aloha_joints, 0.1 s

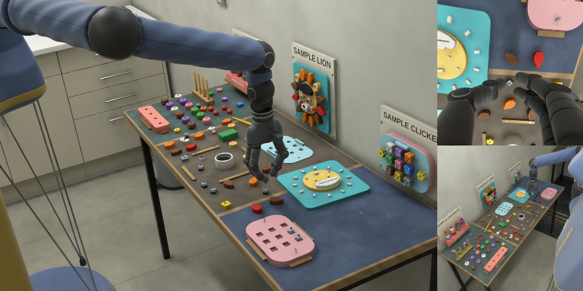R joints 83 95 -106 92 -67 -1 -74, 444 -866 888, 0 0 -100, -94 33 0, 14, tips 0 -19 176, 15 18 178, -15 17 178. Torso joints 823. Base. Camera -620 -1881 1735, 59 67 -45, 71 -70 -11
[1.455, 1.659, -1.857, 1.598, -1.169, -0.010, -1.298, 0.09, 0.000, -0.019, 0.176, 0.015, 0.018, 0.178, -0.015, 0.017, 0.178, 0.823, 0.000, 0.000, 0.000]

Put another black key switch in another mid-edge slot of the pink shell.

[1.440, 1.637, -1.856, 1.621, -1.156, -0.020, -1.343, 0.09, 0.000, -0.019, 0.177, 0.015, 0.018, 0.178, -0.015, 0.018, 0.178, 0.823, 0.000, 0.000, 0.000]
